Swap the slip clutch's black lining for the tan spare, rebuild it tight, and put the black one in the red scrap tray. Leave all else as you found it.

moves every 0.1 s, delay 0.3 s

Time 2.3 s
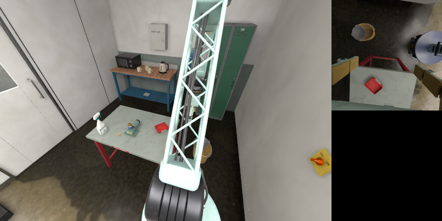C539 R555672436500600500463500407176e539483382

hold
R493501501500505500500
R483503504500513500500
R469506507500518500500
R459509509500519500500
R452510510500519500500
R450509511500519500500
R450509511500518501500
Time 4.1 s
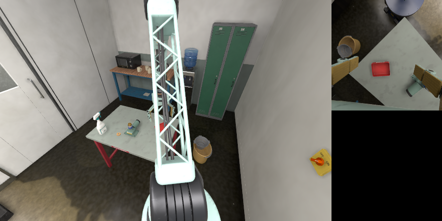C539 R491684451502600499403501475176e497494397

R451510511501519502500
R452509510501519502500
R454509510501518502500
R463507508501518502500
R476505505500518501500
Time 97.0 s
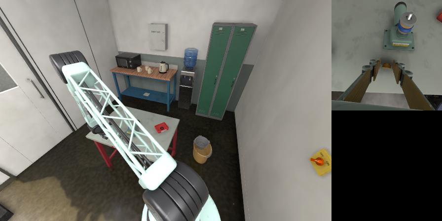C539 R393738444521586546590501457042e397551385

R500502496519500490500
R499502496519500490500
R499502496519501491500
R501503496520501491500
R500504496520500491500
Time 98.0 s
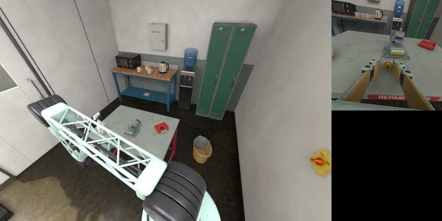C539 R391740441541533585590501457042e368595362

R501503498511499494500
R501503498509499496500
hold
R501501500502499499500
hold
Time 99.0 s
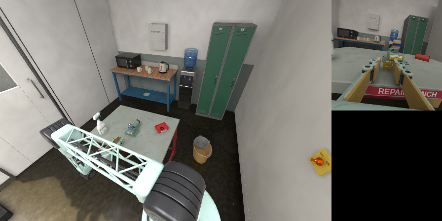C539 R391742440543500590590500457042e366625357

hold
hold
hold
hold
hold
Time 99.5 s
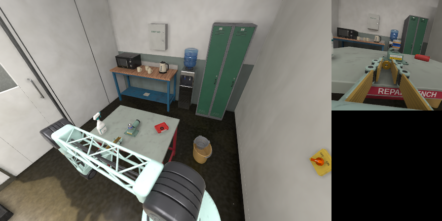C539 R391742440543500590590500457029e366625357

R500500500500500500490
hold
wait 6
R500495500499500501500
R500489500498500501500
R501483501493501503500
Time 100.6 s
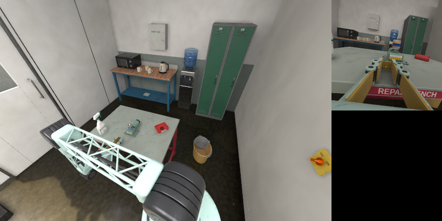C539 R391742440543500590590500457029e366625357

R500478502488501506500
R501476502484502507500
R502477502483502507500
R502479504483502508500
R503480505482502508500
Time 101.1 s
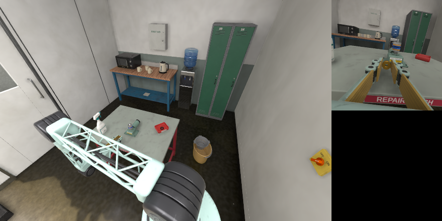C539 R391736440541510591591500458029e366610358

R504482505482502508500
R503482505482501508500
R504483506482501508500
R505484506482501508500
R505485507482501508500
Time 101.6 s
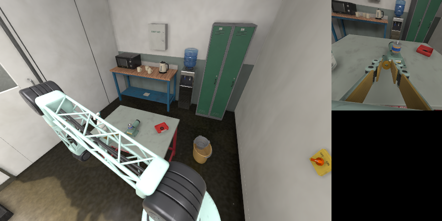C539 R393725442538543582591500458029e373572364

R505485508482500508500
R506486509482500508500
R507487509482500508500
R508488509482500508500
R508488510483500508500
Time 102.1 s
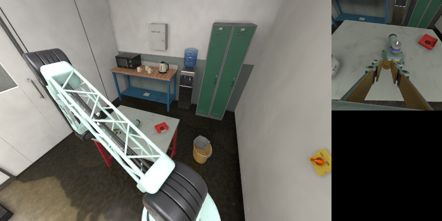C539 R395717445531571564590500457029e391543373

R507490510485500508500
R506492510487500507500
R505494509489498505500
R505495508491497504500
R505495507492496504500
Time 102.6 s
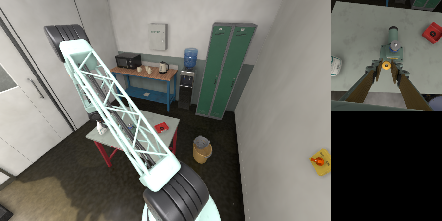C539 R399711449520590540590499457029e412525383

R505496506493495504500
R505497506493495503500
R505498506493495503500
R505498506493495502500
R504497506494494503500
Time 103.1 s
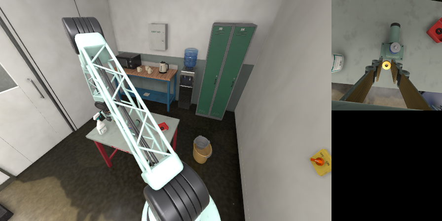C539 R402708453511596525593499463029e425521390

R505498506494493502500
R506497507493492502500
R506498508492490502500
R507498509492488502500
R508498510493486502500
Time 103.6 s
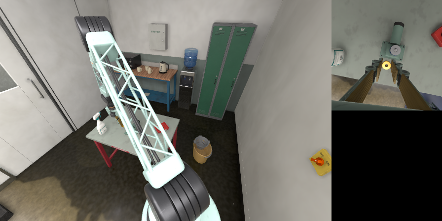C539 R404707457505599514596499473029e432520396

R509498511494484501500
R510499512496483501500
R511500512499483500500
R512500513501483500500
R512502512501484500500
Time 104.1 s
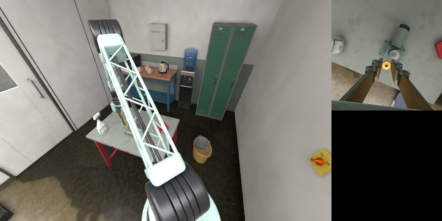C539 R408705462500600501600500497029e440524402

R509505509500488500500
R504506505500493500500
R501504502501497499500
R501501501
hold
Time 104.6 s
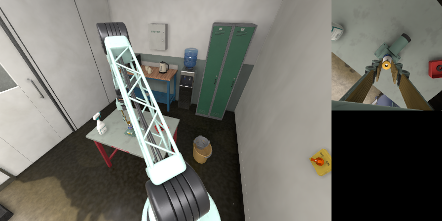C539 R414707468500600499597501526029e445526407

R500499500
hold
R500504500
R500509500
R500511500
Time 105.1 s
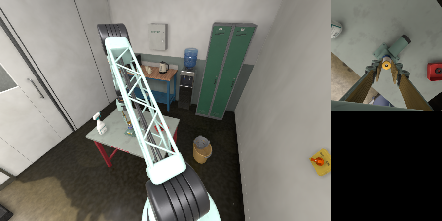C539 R415708468500600500596500529029e445527407

R500508500500501500500
R500504500500508501500
R501503500500515501500
R501503500500519500500
R501502500500520500500
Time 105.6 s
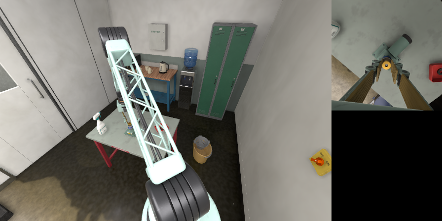C539 R415711469500600500596500527029e444530408

R501502500500519500500
R501502500501519500500
R501502500500520500500
R501502500500520500500
R501502499500520500500
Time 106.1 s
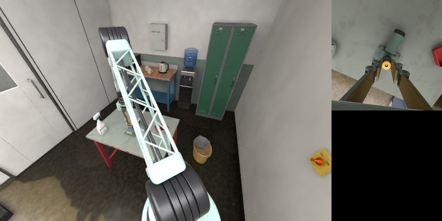C539 R415711469500600500600500492029e445530409

R501502499500519500500
R501502499500519500500
R501502499500520500500
R501502499500520500500
R501502499500519500500
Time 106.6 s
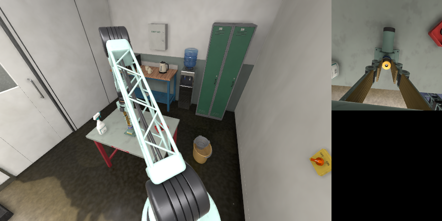C539 R416711468500600500590500457029e445530409

R500502499501519500500
R500502499500520500500
R500502499500520500500
R500502499500519500500
R500502499500519500500
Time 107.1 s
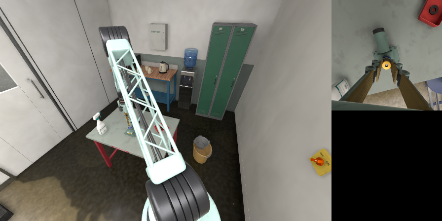C539 R416711468500600500568500427029e445529409

R500502499500520500500
R500502499500520500500
R500502499500519500500
R500502499500519500500
R500502499501519500500
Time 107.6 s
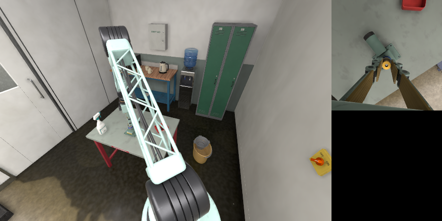C539 R417711468500600500537500407029e445529409

R500502499500520500500
R500502499500520500500
R500502499500519500500
R499502499500519500500
R499502499501520500500
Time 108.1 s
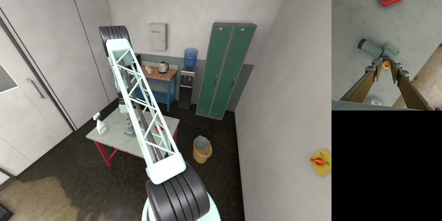C539 R417711467500600500502500400029e445529408

R499502499500520500500
R499502499500519500500
R499502499501518500500
R500502500500511500500
R500502500
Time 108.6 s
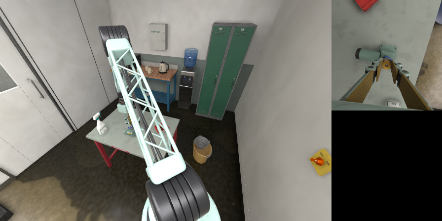C539 R416711467500600500466500406029e445529408

hold
hold
R499502500500499500513
R499502500500498500500
R499502500500497500500
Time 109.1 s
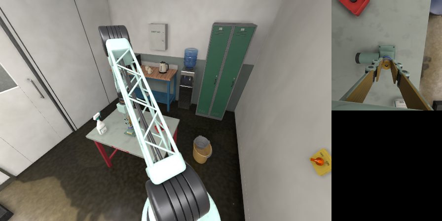C539 R416711467500600500454500411029e445529408

R500500500500494500500
R500499501500480500500
R499500501500466500500
R499500500500460500500
R499500500500460500500
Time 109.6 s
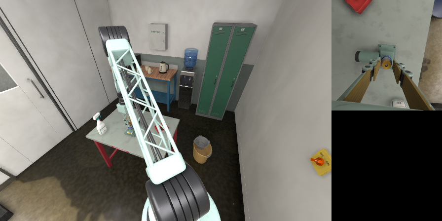C539 R416712467500600500462500407042e445529408

R500499500500460500500
R500499500500459500500
R499500500500459500500
R499500500500460501500
R499500500500460501500
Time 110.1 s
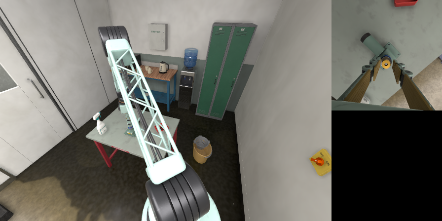C539 R416712467500600500536499407042e445529408

R500500501500460500500
R499500501500460500500
R499500500500460500500
R500499500500459500500
R499500500500459500500
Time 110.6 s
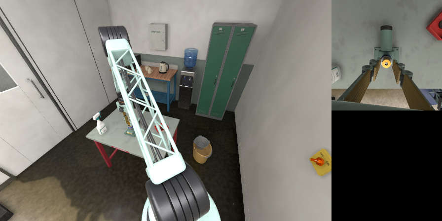C539 R415712467500600500591500458042e445529408

R500500501500466500500
R500500500500482500500
hold
hold
R500500500500501500480
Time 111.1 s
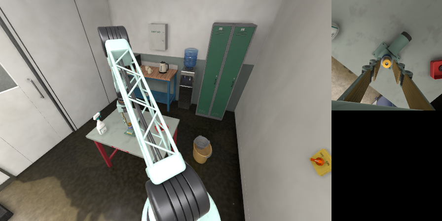C539 R415712467500600500596500527042e444529408

R500500500500501500500
R500500500500502500500
R500500500500503500500
R500500500500504500500
R500500500500508500500
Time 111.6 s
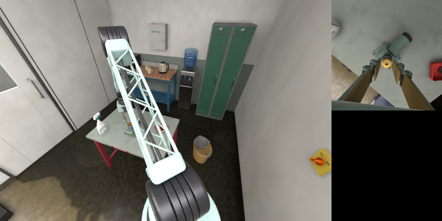C539 R415711467500600500596500527034e444529408

R500500500500521500500
R500501500500534500490
R500501500500540500500
R500501500500541500500
R500501500500540500500
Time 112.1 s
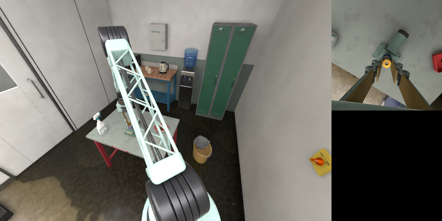C539 R415712467500600500600500502029e444529408

R500501500500540500500
R500501500500541500500
R500501500500541500500
R500501500500541500500
R500501500500541500500
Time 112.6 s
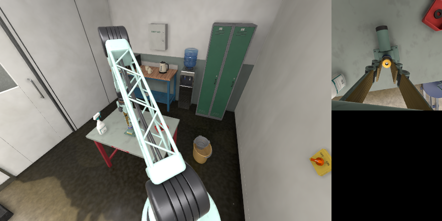C539 R415712467500600500573500432029e444529408

R500501500500541500500
R500501500500541500500
R500501500500541499500
R500501500500541499500
R500501500500541500500
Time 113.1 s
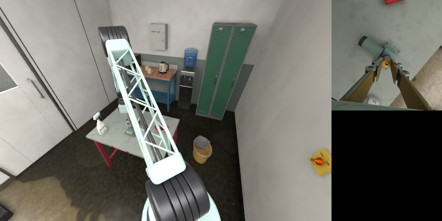C539 R415712467500600500503500400029e445529408

R500501500500541500500
R500501500500540500500
R500501500500540500500
R500501500500541500500
R500501500500541500500
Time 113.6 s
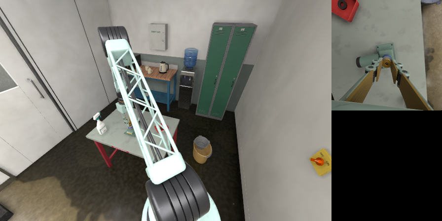C539 R415712467500600500431500427029e444529408

R500501500500541500500
R500501500500541500500
R500501500500541500500
R500501500500541500500
R500501500500541500500
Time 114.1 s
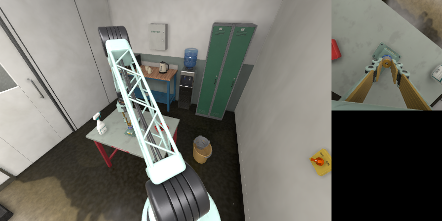C539 R415712467500600500400500497029e445529408

R500501500500540500500
R500501500500540500500
R500501500500541500500
R499501500500541500500
R499501500500541500500
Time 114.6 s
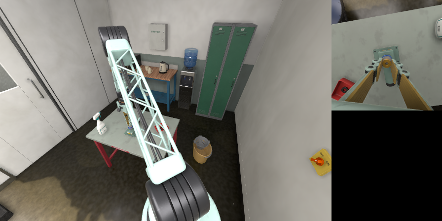C539 R415712467500600500427500568029e445529408

R499501500500541500500
R500501500500541500500
R500501500500541500500
R500500500500541500500
R499500500500541500500
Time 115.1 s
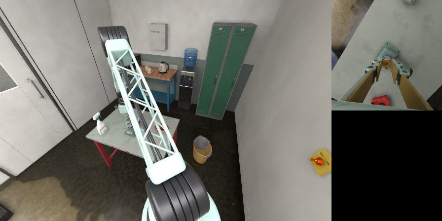C539 R415712467500600500496500600029e444529408

R499500500500541500500
R500500500500541500500
R500500500500530500500
R500500500500513500500
hold
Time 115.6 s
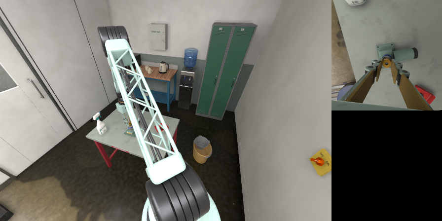C539 R415712467500600500568500573029e444529408

hold
R500500500500498500510
R500500500500493500509
R500500500500480500500
R499500500500467500500
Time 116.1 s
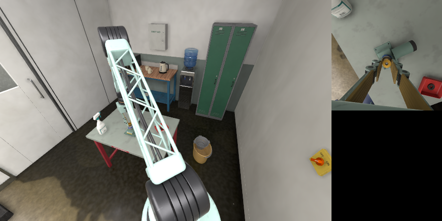C539 R415712467500600500581500559029e444529408

R500500500500462500500
R500500500500461500500
R500500500500460500500
R500500500499460500500
R500500500499461500500
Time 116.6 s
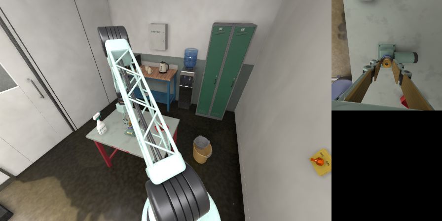C539 R415712467500600500542500591038e444529408

R500500501500461500500
R500500500500461500500
R500500500500460500500
R500500500500460500500
R500500500500461500500
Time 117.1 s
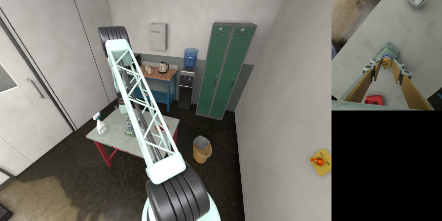C539 R415712467500600500468500595038e444529408

R500500500500461500500
R500500500500461500500
R500500500500461500500
R500500500500460500500
R500500500500460500500
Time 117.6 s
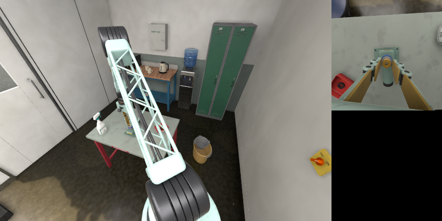C539 R415712467500600500412500547038e444529408

R500500500500461500500
R500500500500461500500
R500500500500461500500
R500500500500461500500
R500500500500460500500
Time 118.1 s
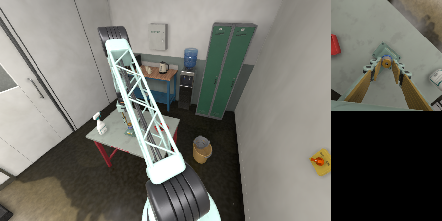C539 R415712467500600500404500473038e444529408

R500500500500460500500
R500500500500461500500
R500500500500461500500
R500500500500461500500
R500500500500461500500
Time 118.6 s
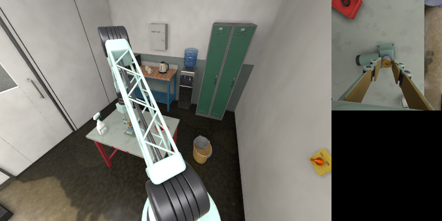C539 R415712467500600500449500414038e444529408

R500500500500461500500
R500500500500460500500
R500500500500460500500
R500500500500461500500
R500500500500461500500
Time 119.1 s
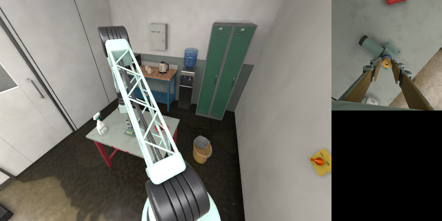C539 R415712467500600500521500402038e444529408

R500500500500461500500
R500500500500461500500
R500500500500460500500
R500500500500460500500
R500500500500461500500
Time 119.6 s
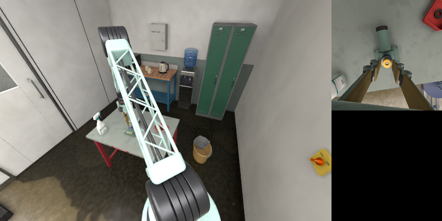C539 R415712467500600500582500443038e444529408

R500500500500461500500
R500500500500462500500
R500500500500476500500
R500500500500492500500
R500500500500499500500
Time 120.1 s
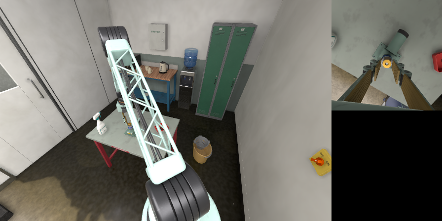C539 R415712467500600500599500515038e444529408

hold
R500500500500501500484
R500500500500502500500
R500500500500503500500
R500500500500504500500
R500500500500507500500
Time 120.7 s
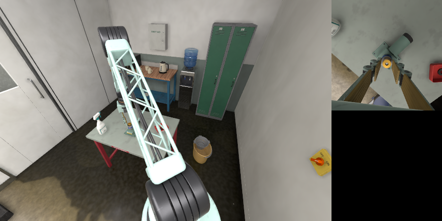C539 R415712467500600500596500529036e444529408

R500500500500519500500
R500500500500532500490
R500500500500538500500
R500500500500539500500
R500500500500539500500
